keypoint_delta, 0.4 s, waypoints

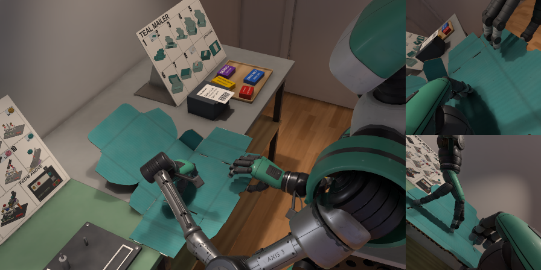R 91 862 821, -64 67 38, -63 -74 25, 43, tips 15 16 124, 21 74 125, 4 75 125, -12 75 122, -28 77 109. L -61 881 801, 1 100 5, -42 5 -91, 96, tips 15 16 120, 21 -106 124, 4 -107 125, -13 -107 122, -28 -104 102. Base. Camera 1635, -1 64 77, 100 1 0

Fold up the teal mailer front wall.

R452454536486495487499510482t500506500m500500500r500500500l500500500 L501512504499496490498505491t499500500i500500500m498498501 B500500500
